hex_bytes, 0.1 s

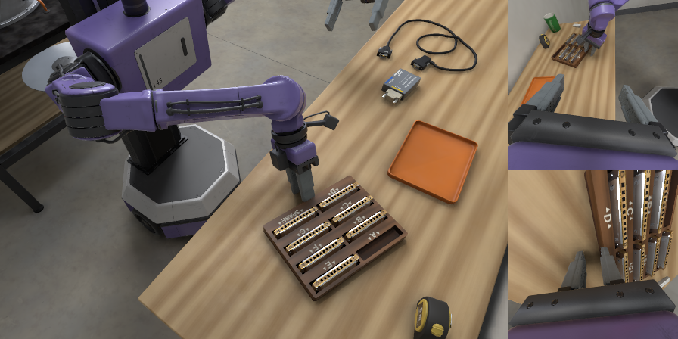R 85 615 402, 22 90 -36, 46 -43 -78, 28. L 203 419 715, -35 51 -79, -77 32 55, 94. Camera 638, -2 80 60, 100 3 0

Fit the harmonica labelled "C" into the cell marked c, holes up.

801804802800800800B46800800800800800800000
